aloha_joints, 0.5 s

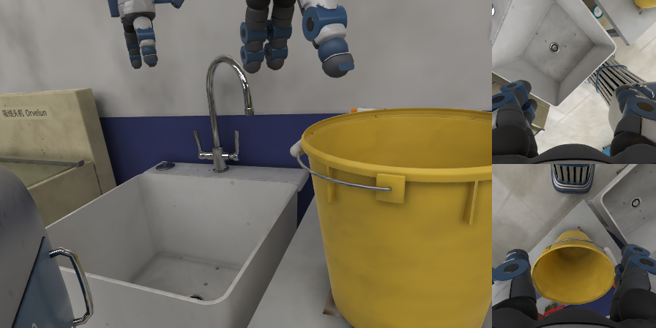R joints -31 40 -3 97 -19 54 -48, 446 35 1228, 0 0 -100, 0 100 0, 115, tips 0 -72 116, 15 70 117, -15 70 117. L joints 24 9 -7 113 -18 51 69, 344 404 1240, -1 -5 -100, -1 -100 5, 108, tips 0 67 116, 15 -64 118, -15 -64 118. Torso joints 405. Camera 275 -274 1243, 32 89 -34, 92 -37 -11
[0.413, 0.149, -0.131, 1.971, -0.306, 0.896, 1.202, 0.95, 0.000, 0.067, 0.116, 0.015, -0.064, 0.118, -0.015, -0.064, 0.118, -0.547, 0.704, -0.048, 1.693, -0.339, 0.948, -0.836, 1.00, 0.000, -0.072, 0.116, 0.015, 0.070, 0.117, -0.015, 0.070, 0.117, 0.405]

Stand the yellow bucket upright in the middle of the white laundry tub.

[0.306, 0.390, -0.047, 1.726, -0.177, 0.980, 1.303, 0.82, 0.000, 0.058, 0.116, 0.015, -0.057, 0.118, -0.015, -0.057, 0.118, -0.547, 0.703, -0.048, 1.692, -0.338, 0.950, -0.837, 1.00, 0.000, -0.072, 0.116, 0.015, 0.070, 0.117, -0.015, 0.070, 0.117, 0.405]
